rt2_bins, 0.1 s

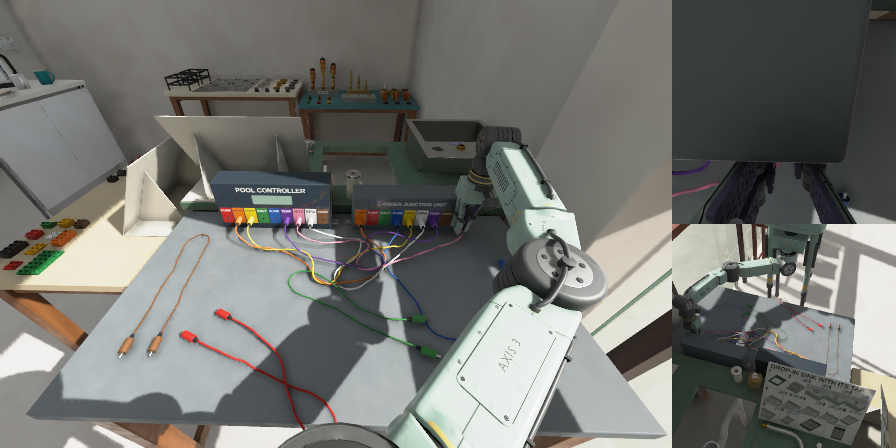R 817 -345 51, 3 1 -100, 2 -100 -1, 13. Base. Camera 240 2 517, 78 2 -63, 2 -100 0

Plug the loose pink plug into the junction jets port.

0 128 128 128 128 128 128 255 128 128 128
